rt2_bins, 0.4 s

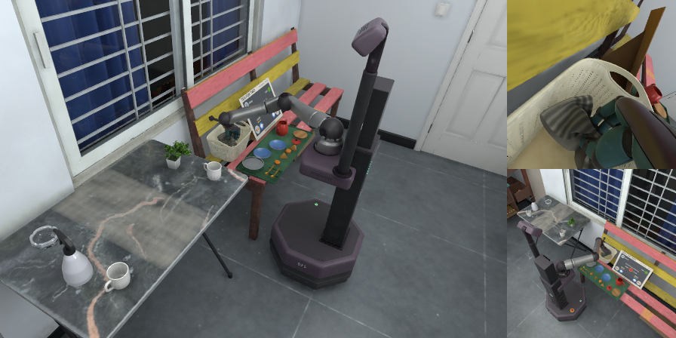R 678 -118 575, 1 0 -100, 8 -100 0, 3, tips 19 37 123, 21 60 124, 3 51 127, -12 50 122, -28 52 109. Base. Camera -202 1464 1771, 32 -72 -62, -89 -45 7

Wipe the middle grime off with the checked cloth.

0 125 139 203 123 124 153 255 128 129 128 128 126 127 128 128 128 128 127 129 128 127 128 128 128 128
